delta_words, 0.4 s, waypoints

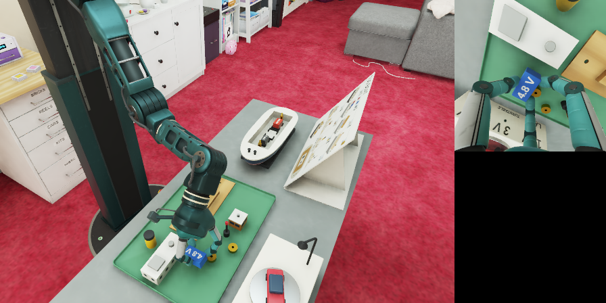R -71 681 401, 2 99 -12, 53 9 84, 37, tips 0 -29 153, 22 13 152, -22 13 151. Base. Camera 1516, 1 66 75, 100 -1 0

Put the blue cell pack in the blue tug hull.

R right 8 up 24 away 68 tipnear 13 ccw 11 tipright 10 close 15t500511497i495493497m504494497 B500500500
